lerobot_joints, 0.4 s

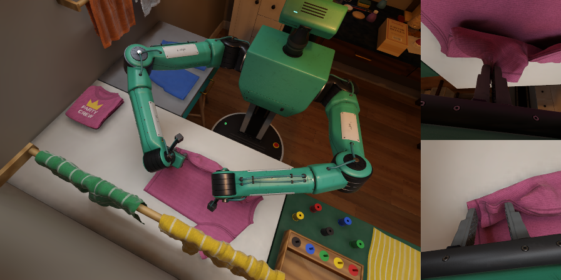R joints 104 41 -117 88 -52 99 -134, 530 -257 823, -60 5 -80, 7 100 1, 40. L joints 101 8 -103 73 121 -105 38, 563 11 869, -43 21 -88, -43 -90 0, 4. Torso joints 466. Base. Camera 871 -35 1664, -48 -14 -87, -42 90 9
{"right_j1.pos": 104.2, "right_j2.pos": 40.6, "right_j3.pos": -116.5, "right_j4.pos": 88.3, "right_j5.pos": -51.8, "right_j6.pos": 98.8, "right_j7.pos": -134.5, "right_grip.pos": 36, "left_j1.pos": 101.1, "left_j2.pos": 7.9, "left_j3.pos": -103.1, "left_j4.pos": 72.9, "left_j5.pos": 121.1, "left_j6.pos": -105.4, "left_j7.pos": 38.3, "left_grip.pos": 4, "t1.pos": 466.4, "forward.pos": 0.0, "left.pos": 0.0, "turn_left.pos": 0.0}

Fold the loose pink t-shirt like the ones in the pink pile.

{"right_j1.pos": 105.3, "right_j2.pos": 38.3, "right_j3.pos": -116.6, "right_j4.pos": 83.1, "right_j5.pos": -52.8, "right_j6.pos": 99.4, "right_j7.pos": -137.2, "right_grip.pos": 36, "left_j1.pos": 101.1, "left_j2.pos": 7.9, "left_j3.pos": -103.1, "left_j4.pos": 72.9, "left_j5.pos": 121.1, "left_j6.pos": -105.3, "left_j7.pos": 38.3, "left_grip.pos": 5, "t1.pos": 467.0, "forward.pos": 0.0, "left.pos": 0.0, "turn_left.pos": 0.0}
